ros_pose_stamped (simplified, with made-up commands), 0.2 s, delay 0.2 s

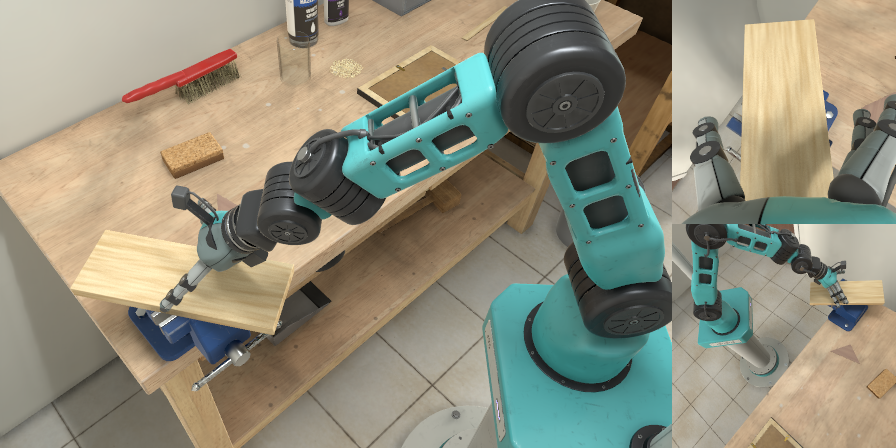R 603 -16 1064, 70 -12 -70, -17 -99 0, 106, tips 0 -73 117, 19 87 107, 0 72 118, -19 87 108. Camera 378 441 1721, 3 -63 -78, -100 -4 0
pose: {position: {x: 0.6033, y: -0.0159, z: 1.0643}, orientation: {x: 0.920, y: -0.079, z: 0.383, w: 0.034}}
gripper: {position: 0.1059}
thumb: {thumb_x: 0.0000, thumb_y: -0.0730, thumb_z: 0.1168}
index: {index_x: 0.0193, index_y: 0.0874, index_z: 0.1069}
middle: {middle_x: 0.0000, middle_y: 0.0725, middle_z: 0.1183}
ring: {ring_x: -0.0193, ring_y: 0.0872, ring_z: 0.1076}

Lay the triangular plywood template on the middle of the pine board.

pose: {position: {x: 0.6038, y: -0.0159, z: 1.0707}, orientation: {x: 0.920, y: -0.079, z: 0.383, w: 0.034}}
thumb: {thumb_x: 0.0000, thumb_y: -0.0724, thumb_z: 0.1170}
index: {index_x: 0.0193, index_y: 0.0874, index_z: 0.1068}
middle: {middle_x: 0.0000, middle_y: 0.0730, middle_z: 0.1182}
ring: {ring_x: -0.0193, ring_y: 0.0880, ring_z: 0.1072}
